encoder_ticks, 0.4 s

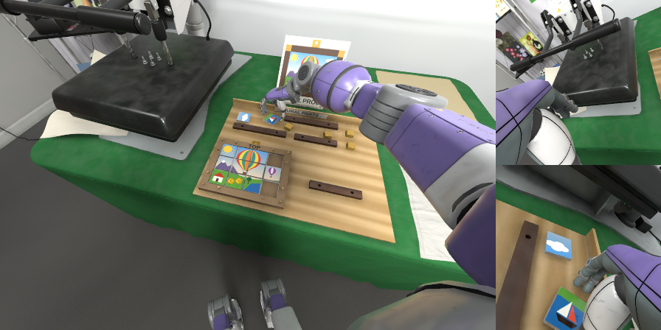R joints 92 34 -74 40 101 -45 -44, 674 -274 29, 0 -1 -100, 81 59 0, 63, tips 15 8 124, 24 86 126, 6 85 125, -10 40 66. L joints 108 66 -28 138 92 -115 63, 357 239 408, 0 0 -100, -100 0 0, 96, tips 15 12 123, 21 -106 124, 4 -106 125, -13 -107 122. Torso joints 419. Base. Head -16 57. Camera 158 -19 519, 53 -15 -84, -28 -96 0
3095,2436,1204,2509,3193,1535,1551,63,15,8,124,24,86,126,6,85,125,-10,40,66,3277,2797,1730,3615,3092,739,2759,96,15,12,123,21,-106,124,4,-106,125,-13,-107,122,419,0,0,2048,1865,2695

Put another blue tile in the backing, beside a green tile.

3081,2413,1219,2465,3204,1541,1513,63,15,8,124,24,86,126,6,86,125,-10,41,66,3277,2797,1730,3615,3092,739,2759,96,15,12,123,21,-106,124,4,-106,125,-13,-107,122,419,0,0,2048,1865,2695
